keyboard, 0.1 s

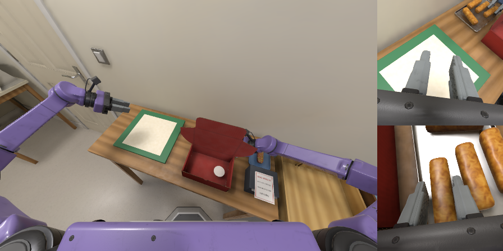R 221 635 345, -70 64 31, 41 0 91, 37. L -295 416 441, 77 57 28, 34 -1 -94, 30. Base. Head 0 52. Camera 665, 0 78 62, 100 0 0

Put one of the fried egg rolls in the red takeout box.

R> x4
